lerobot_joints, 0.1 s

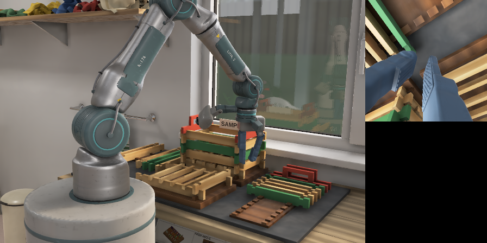R joints 2 27 110 0 43 -63, 535 -14 151, 0 0 -100, -88 48 0, 15. Torso joints 200. Base. Camera -356 -987 526, 54 82 -18, 84 -55 1
{"j1.pos": 1.7, "j2.pos": 27.0, "j3.pos": 110.3, "j4.pos": 0.4, "j5.pos": 42.6, "j6.pos": -63.2, "grip.pos": 17, "t1.pos": 199.8, "forward.pos": 0.0, "left.pos": 0.0, "turn_left.pos": 0.0}

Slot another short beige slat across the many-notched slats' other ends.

{"j1.pos": 3.4, "j2.pos": 29.6, "j3.pos": 106.8, "j4.pos": 0.1, "j5.pos": 43.1, "j6.pos": -74.2, "grip.pos": 17, "t1.pos": 199.8, "forward.pos": 0.2, "left.pos": 0.1, "turn_left.pos": 0.0}
